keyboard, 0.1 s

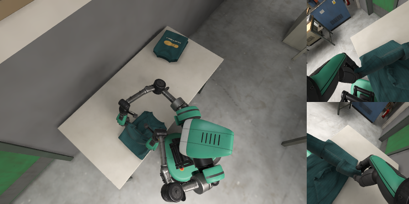R -193 1235 363, 23 96 16, -58 27 -77, 2, tips 16 39 124, 22 56 126, 4 56 125, -13 49 122, -28 51 109. L -17 1236 214, 5 96 27, 58 -25 77, 0, tips 13 -38 125, 17 -53 126, 3 -51 125, -12 -46 122, -28 -49 109. Base. Camera 2248, 0 92 40, 100 0 0

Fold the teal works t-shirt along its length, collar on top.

R> x2 B -11 -7 0.0
